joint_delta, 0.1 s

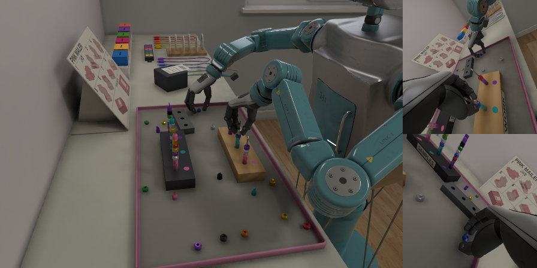R joints 51 71 -48 123 49 -62 42, 500 -301 21, 0 1 -100, 98 17 0, 27, tips 15 26 125, 24 68 125, 6 68 125. L joints 74 24 -61 125 53 -88 35, 434 0 103, 0 0 -100, -64 77 0, 8, tips 15 -36 124, 23 -59 125, 6 -58 125. Torso joints 204. Base. Camera 686 693 547, -17 -83 -54, -98 18 3

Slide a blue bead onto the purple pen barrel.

R500500500500500500500488t500507500i500495500m500495500 L500500500500500500500492t501500500i501500500m500501500
